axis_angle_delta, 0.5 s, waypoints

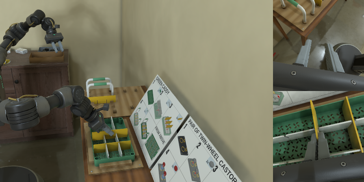R 608 -468 866, 63 -10 -77, -17 -99 -1, 2. L 493 288 1062, 20 -69 -69, -96 -27 0, 31. Base. Camera 290 -1487 1606, 36 82 -44, 92 -39 3

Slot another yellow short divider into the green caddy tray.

right position: 0.0 0.0 -2.0; rotation: 0.24 -0.94 0.26 0.1; gripper: 0.0
left position: 0.0 0.0 0.0
base: 0.0 0.0 0.0
